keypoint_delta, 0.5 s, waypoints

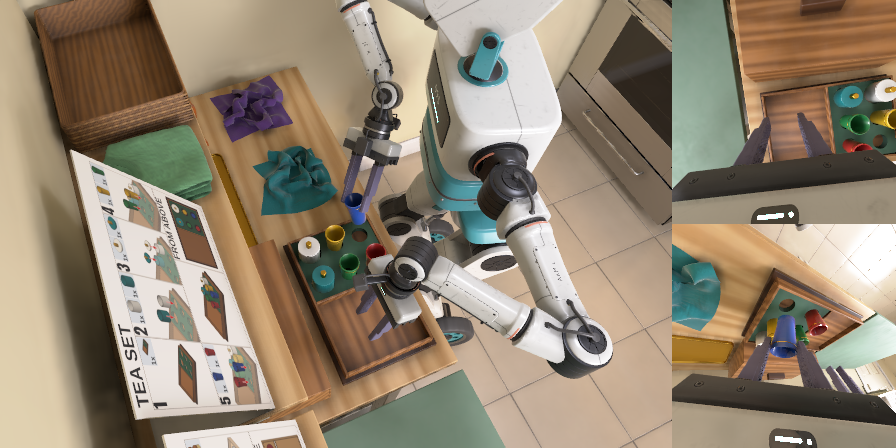R 73 1082 673, -25 75 -62, 73 -28 -63, 47. L 96 1072 373, -24 97 -10, -40 0 92, 50. Base. Camera 1230, 2 87 49, 100 -3 0

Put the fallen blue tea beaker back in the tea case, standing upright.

R512505485496487489496518523 L500500500 B500500500
